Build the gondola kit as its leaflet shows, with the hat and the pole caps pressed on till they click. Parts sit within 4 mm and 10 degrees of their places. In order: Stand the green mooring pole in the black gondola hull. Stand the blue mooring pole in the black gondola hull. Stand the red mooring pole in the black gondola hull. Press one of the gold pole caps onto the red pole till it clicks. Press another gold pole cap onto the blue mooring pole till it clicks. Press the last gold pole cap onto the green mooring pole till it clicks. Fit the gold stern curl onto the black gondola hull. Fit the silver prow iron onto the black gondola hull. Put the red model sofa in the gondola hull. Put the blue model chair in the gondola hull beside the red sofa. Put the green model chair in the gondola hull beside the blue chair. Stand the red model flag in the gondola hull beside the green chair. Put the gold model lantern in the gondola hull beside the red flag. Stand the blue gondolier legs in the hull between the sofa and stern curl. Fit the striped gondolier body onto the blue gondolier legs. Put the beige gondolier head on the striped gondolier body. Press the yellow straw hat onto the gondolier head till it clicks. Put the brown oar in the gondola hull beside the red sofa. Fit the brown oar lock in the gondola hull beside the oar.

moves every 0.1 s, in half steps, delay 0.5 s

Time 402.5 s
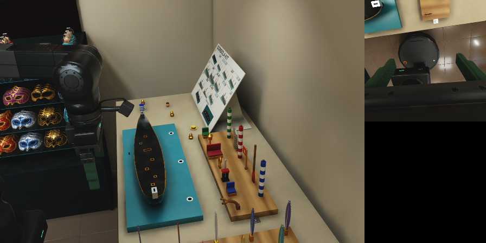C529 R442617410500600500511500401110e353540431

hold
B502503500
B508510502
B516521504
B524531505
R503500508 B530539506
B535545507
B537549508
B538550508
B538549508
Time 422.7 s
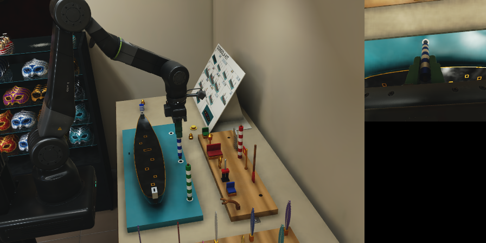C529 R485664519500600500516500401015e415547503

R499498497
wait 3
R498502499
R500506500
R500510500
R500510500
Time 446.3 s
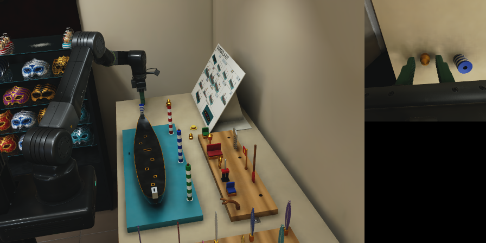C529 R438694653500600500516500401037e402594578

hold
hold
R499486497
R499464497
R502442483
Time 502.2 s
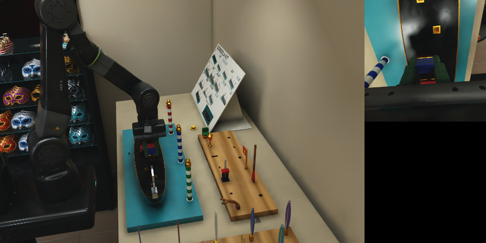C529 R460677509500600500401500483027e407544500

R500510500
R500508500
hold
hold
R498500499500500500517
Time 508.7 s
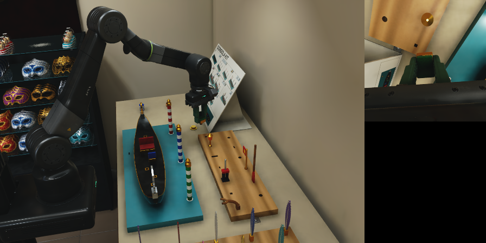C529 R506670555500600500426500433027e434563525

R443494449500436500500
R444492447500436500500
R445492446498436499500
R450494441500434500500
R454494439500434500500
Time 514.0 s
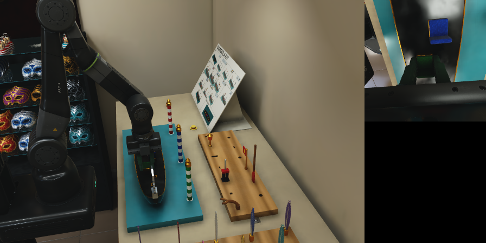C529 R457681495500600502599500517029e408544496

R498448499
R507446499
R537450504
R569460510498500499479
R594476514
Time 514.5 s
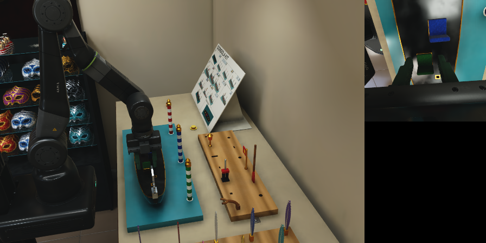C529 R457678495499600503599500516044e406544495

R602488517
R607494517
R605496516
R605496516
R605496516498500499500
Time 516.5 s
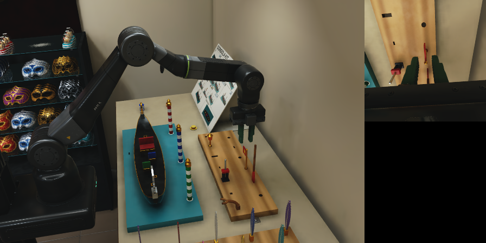C529 R544667508499600500599501517023e457574505

hold
R497498501
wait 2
R497500501498500499500
R496510503495500497500
R497524505490500497500
R496538503
R498544499
R497538496
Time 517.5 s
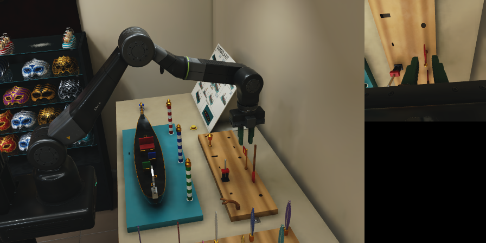C529 R544668508500600500599500517023e458575505

R496528498
R498514499
hold
hold
R498498499500500500477
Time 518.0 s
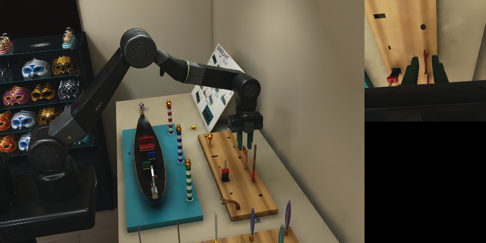C529 R544676509501600496599500516023e459577507

hold
hold
hold
R498494499
R497478501
R496462500
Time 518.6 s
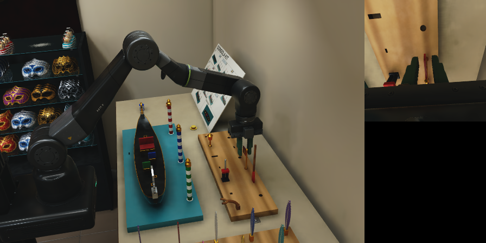C529 R544680508501600496599500516023e461579507

R483450498
R464448494
R434458487
R409470478502500501500
R398478475
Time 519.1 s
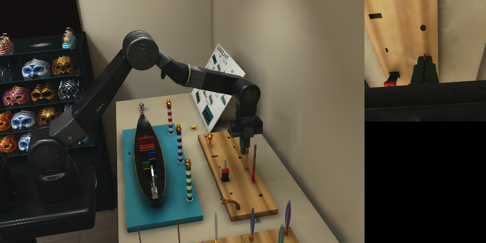C529 R544678508501600496599500516002e460578507

R396482474502500501500
R393486474
R393486474502500501500
R395486475
R395486475501500503500
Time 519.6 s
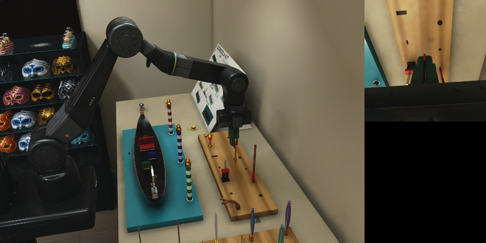C529 R531667506501600496599499516002e448565504

R393486474501500503500
R394486473502500501500
R394488473
R398490475502502501500
R408496478
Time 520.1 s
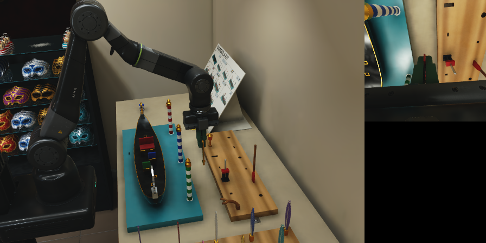C529 R502663499501600498599499517002e426551498

R424504482502500501500
R456516490
R484524496
R499518502
hold
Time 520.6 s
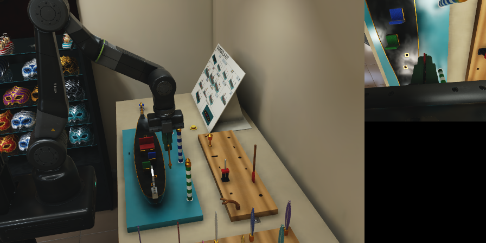C529 R474660492501600499599499516002e402543492

R500500500
hold
hold
hold
R500500500
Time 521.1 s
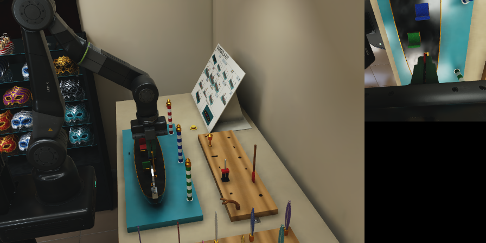C529 R463664490500600500599500516002e396541491

R502500501
hold
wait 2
R498502499
R499506497
R499510497497500501500
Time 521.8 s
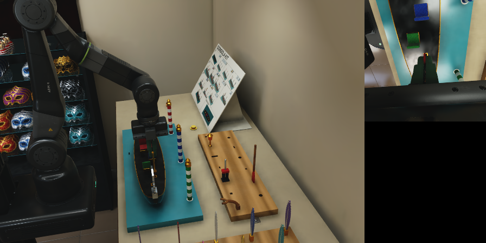C529 R464664490500600500599500516002e397542491

R498510499
R497510501500500500500
R497510501
R499510502
R499508502
R499508502
R499510502
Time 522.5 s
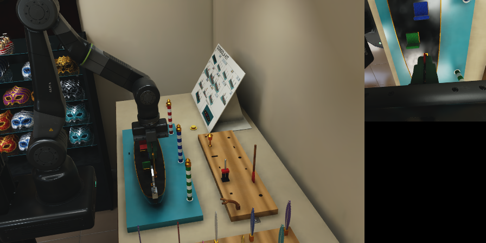C529 R464666490500600499599500516002e398542492

R500508500
hold
hold
R499498502
R499490502
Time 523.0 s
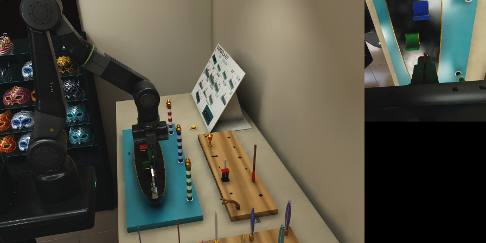C529 R464669490500600499599500516002e401542492

R499482502
R497482501
R497488501
R500496500
hold
hold
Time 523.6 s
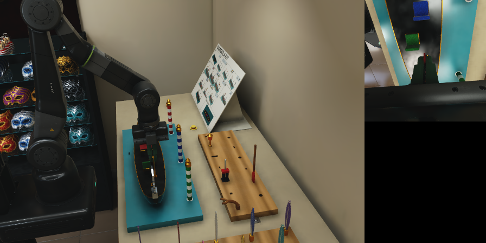C529 R464668490500600499599500516002e400542492

R499494502496500498500
R498492504492500498500
R499494502
hold
hold
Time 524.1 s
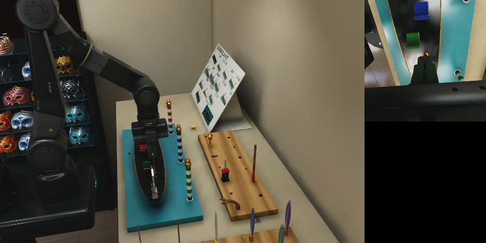C529 R464666490500600499599500516002e398542491

hold
R497500501
R497502501
hold
hold
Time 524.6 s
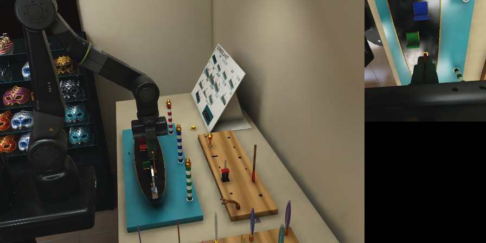C529 R464665490501600496599500516002e397542492

hold
R500502500
R500506500
R498508499
R498508499
R500508500
R500510500
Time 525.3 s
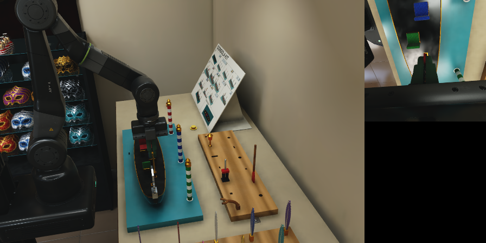C529 R463665490501600496599500516002e397542492

R500510500
R498510499
R498506499
hold
R500502500
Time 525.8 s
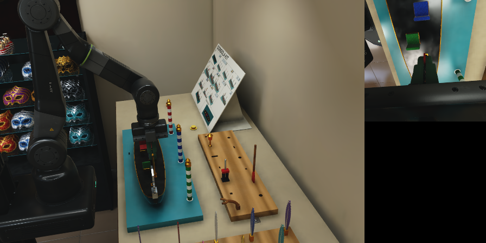C529 R463667490501600496599500516002e399542492

hold
hold
R500500500
hold
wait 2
R500500500500500500517
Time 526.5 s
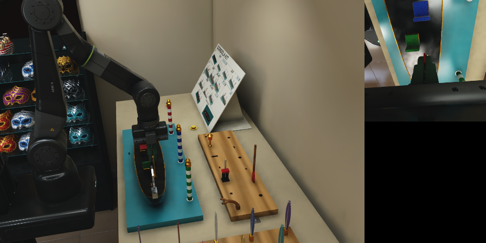C529 R464669490501600496599500516002e401542493

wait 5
R498492499
R497472501
R498454504
R498444504500502500500
R504438509500508500500
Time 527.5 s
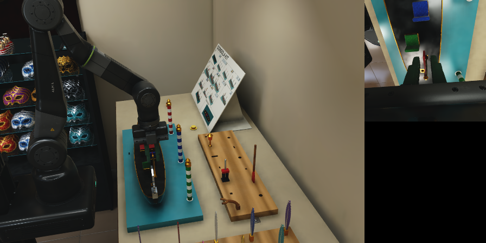C529 R464669490501600496599500516019e401542493

R521432525500520500500
R541436542502528501524
R562458563502532501500
R574480574502536501500
R578492578502536501500
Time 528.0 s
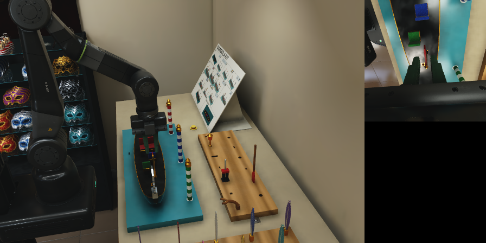C529 R463659491501600496599500515019e394541491

R576496577503534499500
R576500577503534499500
R576500577503536499500
R576500577501536498500
R576508575501534498500
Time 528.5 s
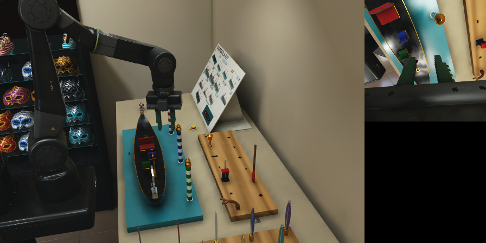C529 R478647506499600497599500486042e398542494

R572524573503534499500
R565544565504534497500
R553568554502534496500
R536582538501534498500
R521584520503530499500
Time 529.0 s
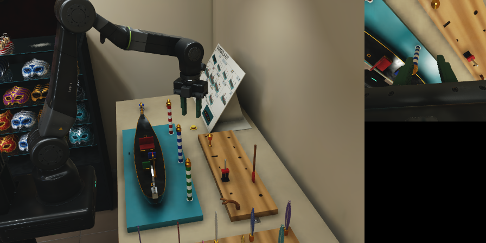C529 R500647527499600498589500454043e417548505

R508574507504524497500
R500554500501514498500
R498532499
R498514499
hold
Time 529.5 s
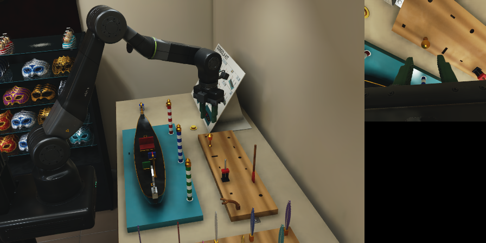C529 R515664541499600499570500429043e436560517

hold
hold
hold
R497498496
hold
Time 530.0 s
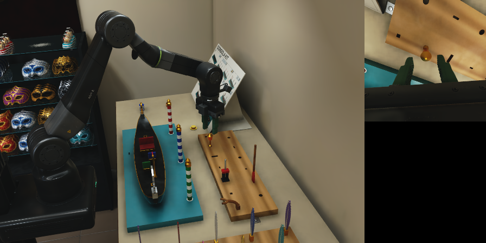C529 R515675542500600500564500423043e441565520

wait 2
R499516497
R499534497
R499538497
R498530499
R496518498
hold
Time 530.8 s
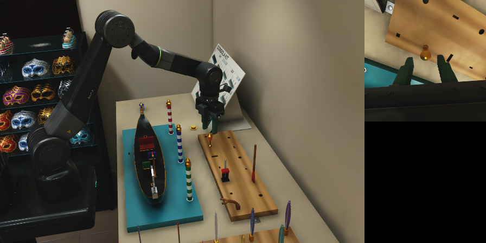C529 R515675542500600500564500423043e441565520

hold
R500498500501500498460
R500498500501500498460
R498498499500500500460
R498498499500500500461
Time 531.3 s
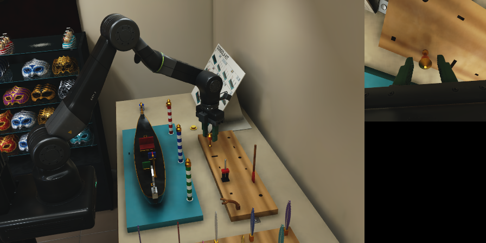C529 R515683542499600500564500423043e444568522

hold
R499498497
R499494497
R499478497
R498460495
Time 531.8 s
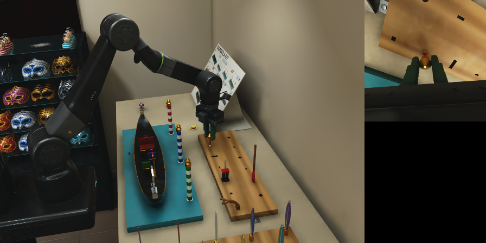C529 R515683542500600500564500423021e444568522

R494448481
R491446461
R488452430
R483464405
R478472393
R476476392
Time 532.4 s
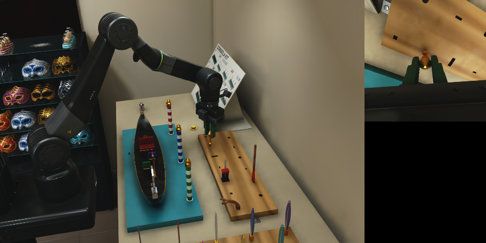C529 R515678541500600500564500423021e442566521

R471478394
R462478398
R449476405
R436474411
R424476423
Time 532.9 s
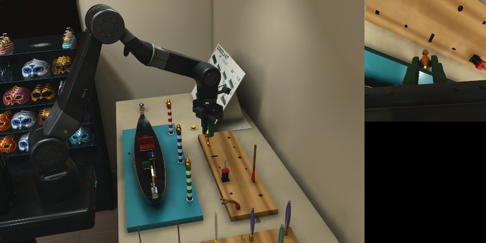C529 R512667522500600500564500423021e435558509

R414476431
R406476443
R402480450
R399488455
R403500457
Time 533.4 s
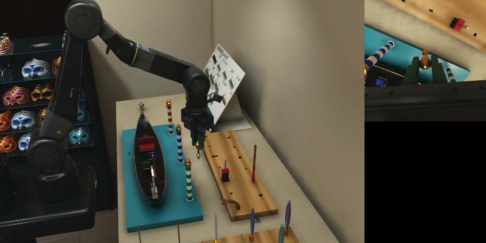C529 R500661495500600500564500423021e424550496

R423526465
R449550477
R476552489
R495538497
R500520500
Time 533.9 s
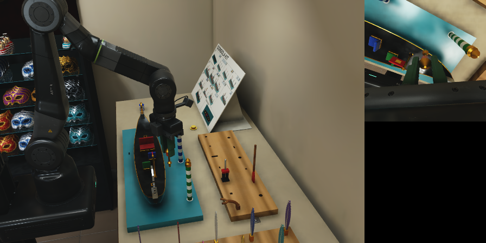C529 R475656480501600500564500423021e401542489

R499506502
hold
hold
hold
hold
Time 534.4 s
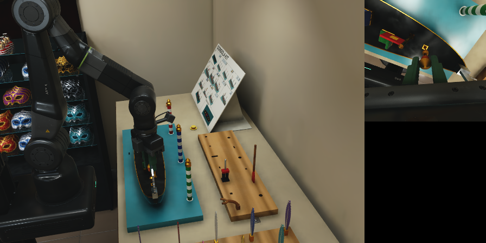C529 R463666474500600500564500423021e399542488

hold
R501500503
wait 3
R498502499
R498506499502500501500
R498510499
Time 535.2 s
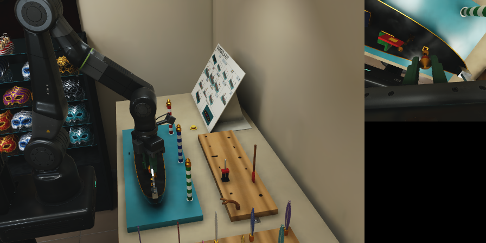C529 R463667475500600500564500423021e400542488

R498510499
R498508499501500498500
R500508500
R500508500500500500500
R499510502
R499510502
R500508500
